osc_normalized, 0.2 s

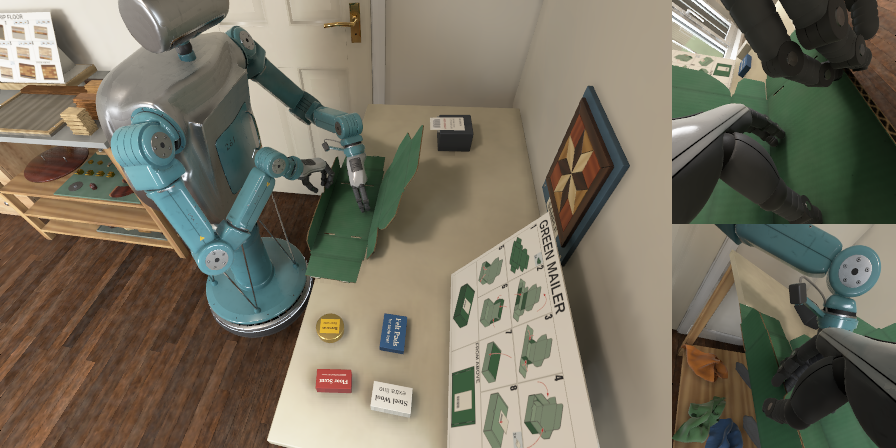R 362 28 814, 12 12 -99, 64 75 17, 17, tips 16 27 123, 21 57 124, 4 62 126. L 482 56 757, 14 6 -99, -33 94 1, 92, tips 16 7 124, 21 -101 125, 4 -100 125. Base. Camera 666 -751 1561, -22 63 -74, 97 23 -10

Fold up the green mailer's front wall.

[-0.089, -0.022, 0.096, -0.150, 0.132, 0.101, 0.74, -0.001, 0.019, -0.002, 0.000, -0.020, -0.001, 0.001, -0.006, 0.004, 0.000, 0.000, 0.000, 0.000, 0.000, 0.000, -0.61, 0.000, 0.000, 0.000, 0.001, 0.007, -0.001, 0.000, 0.000, 0.000, 0.000, 0.000, 0.000]
